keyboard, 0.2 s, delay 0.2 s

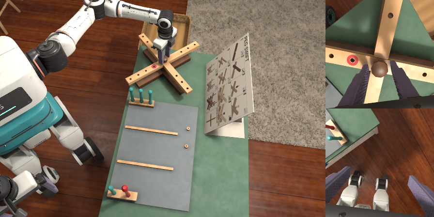R -371 844 124, 0 100 0, -78 0 -63, 128. L 32 1055 854, 0 100 0, 57 -1 82, 47. Base. Camera 1172, 2 88 47, 100 -2 0

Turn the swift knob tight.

L> x16
